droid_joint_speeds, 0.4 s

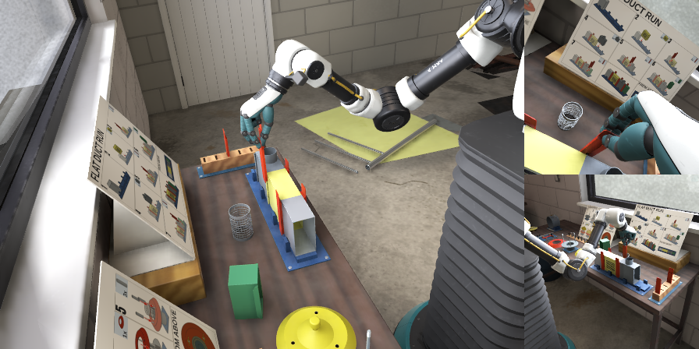R joints 31 29 104 31 -91 16, 554 -356 1003, 7 12 -99, 99 -10 5, 0, tips 15 43 124, 24 52 125, 6 53 124, -10 43 56, -22 42 51. Torso joints 353. Base. Camera 809 524 1521, -23 -80 -56, -94 34 -10

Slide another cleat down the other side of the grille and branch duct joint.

[-0.01, 0.00, -0.01, 0.00, 0.01, 0.00, 1.00, 0.000, 0.000, 0.000, 0.000, 0.000, 0.000, 0.000, 0.000, 0.000, 0.000, 0.000, 0.000, 0.000, 0.000, 0.000, 0.000, 0.000, 0.000, 0.000]
